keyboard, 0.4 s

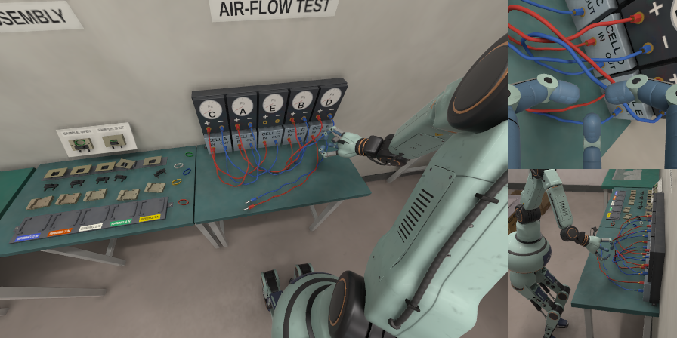R 295 507 502, -45 58 69, 65 -32 69, 27, tips 0 -22 133, 19 11 132, -19 10 132. Base. Head -10 54. Camera 693, 0 81 59, 100 0 0

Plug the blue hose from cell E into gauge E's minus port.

> a52 f17 s35 k2 q15 l6
